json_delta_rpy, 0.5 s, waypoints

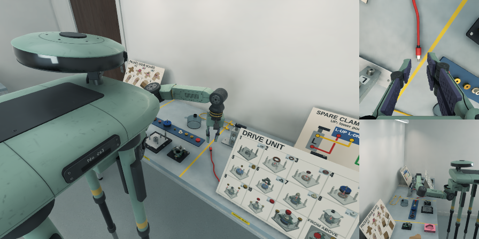R 585 -233 82, 0 0 -100, -42 91 0, 30. Base. Camera -143 -449 681, 72 42 -55, 51 -86 2

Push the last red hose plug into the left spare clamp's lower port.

{"arm": {"position": {"x": -9.7, "y": -6.5, "z": -62.4}, "rotation": {"roll": 0.1, "pitch": 0.0, "yaw": 0.0}}, "base": {"forward": 0.2, "left": 0.0, "turn_left": 0.0}}
